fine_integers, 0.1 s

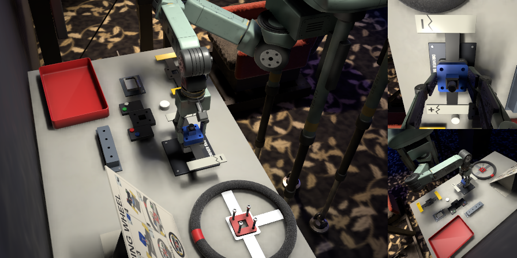R 569 190 950, 0 0 -100, 100 0 0, 58. Base. Camera 883 1000 1844, -26 -65 -71, -94 33 4
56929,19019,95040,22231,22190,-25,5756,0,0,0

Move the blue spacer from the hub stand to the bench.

56951,19035,98582,22226,22171,-13,5178,9,-2,3
